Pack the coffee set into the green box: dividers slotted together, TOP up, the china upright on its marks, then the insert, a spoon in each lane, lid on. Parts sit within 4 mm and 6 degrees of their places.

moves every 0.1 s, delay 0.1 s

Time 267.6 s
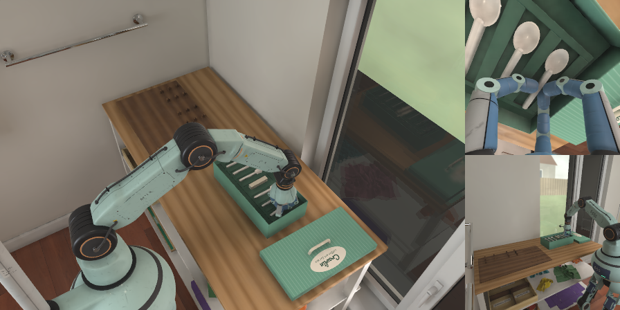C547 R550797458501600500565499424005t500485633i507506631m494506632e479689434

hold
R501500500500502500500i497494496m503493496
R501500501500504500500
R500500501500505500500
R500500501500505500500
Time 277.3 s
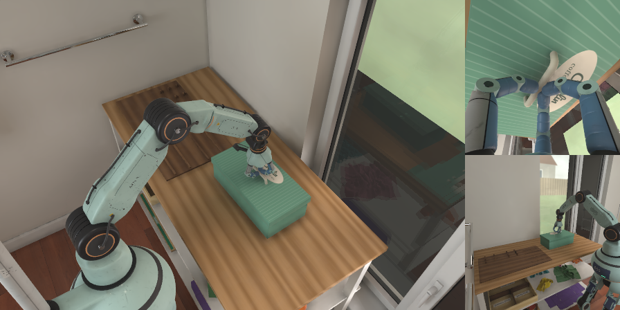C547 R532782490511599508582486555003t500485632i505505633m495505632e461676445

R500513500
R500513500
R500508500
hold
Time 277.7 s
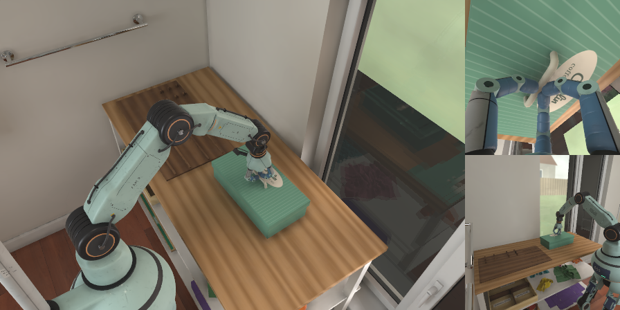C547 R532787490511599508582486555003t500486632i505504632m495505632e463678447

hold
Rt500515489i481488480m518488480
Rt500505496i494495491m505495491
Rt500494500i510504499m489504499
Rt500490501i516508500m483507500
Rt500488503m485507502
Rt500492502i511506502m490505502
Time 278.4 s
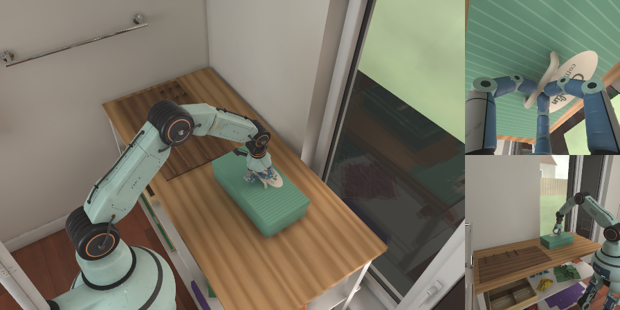C547 R532788490511599508582486555015t500481631i511507631m488507630e463679447

Rt500498500i505502501
hold
hold
hold
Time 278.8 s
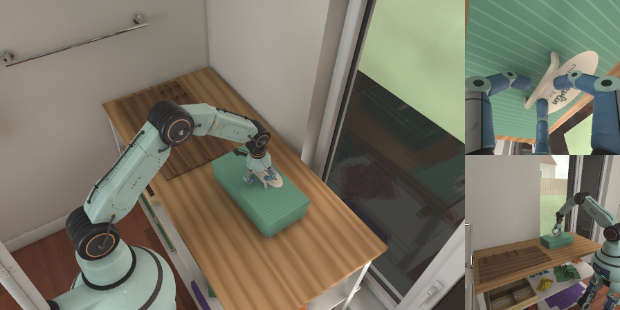C547 R532788490511599508582486555034t500475632i522512633m478512632e463679447

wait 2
R500499500
R499498500
R498493499
R497484498
R492474495
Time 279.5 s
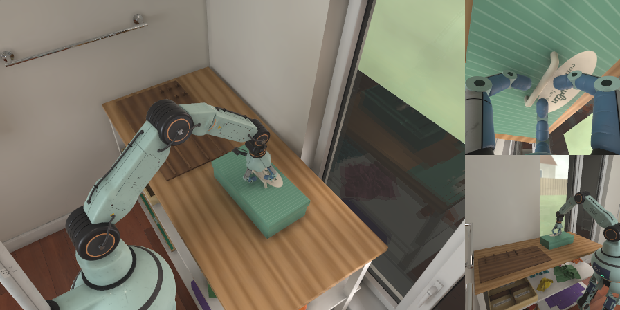C547 R532786490511599508582486555034t500475632i522512633m478512632e462678446

R484464490
R477460485
R475458484
R478464486
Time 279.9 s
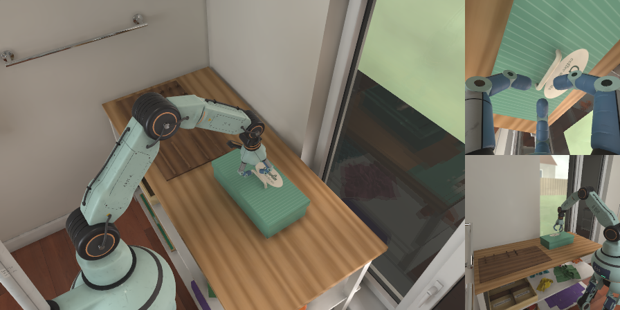C547 R525772486512599508582486555034t500475632i522512633m478512632e454667441

R483473489
R490484493
hold
R500499500
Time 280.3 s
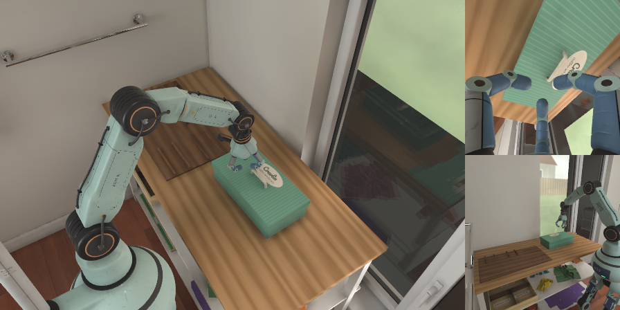C547 R517759481512599509582486555034t500475632i522512633m478512632e444658435

R500500500
hold
hold
hold
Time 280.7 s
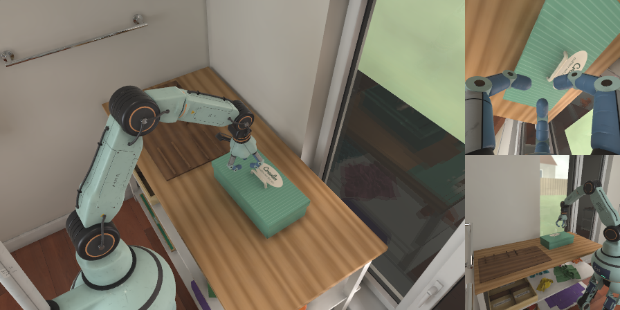C547 R517759481511599508582486555034t500475632i522512633m478512632e444658435

hold
hold
hold
hold
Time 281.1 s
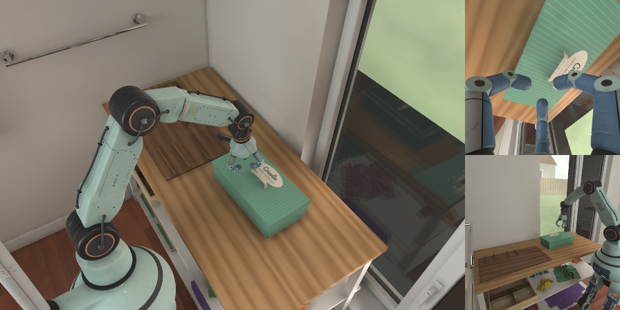C547 R517759481511599508582486555034t500475632i522512633m478512632e444658435

hold
hold
hold
hold
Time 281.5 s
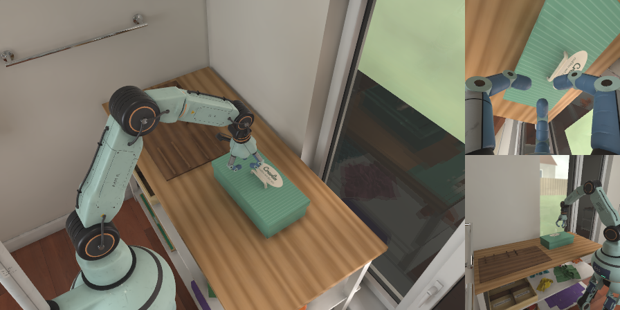C547 R517759481511599508582486555034t500475632i522512633m478512632e444658435

done
